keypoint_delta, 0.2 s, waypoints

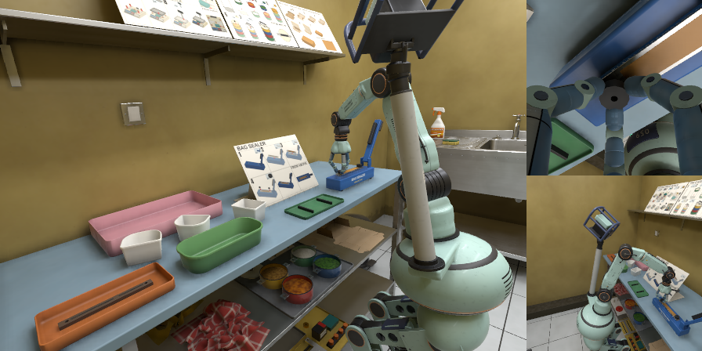R 361 344 1307, -1 100 0, 88 1 -47, 22, tips 0 -18 146, 17 9 145, -16 10 145. Base. Camera 435, -2 25 97, 100 7 0

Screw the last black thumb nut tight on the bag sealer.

R500499499493500495507500505t500498500i502501500m498501500 B500500500
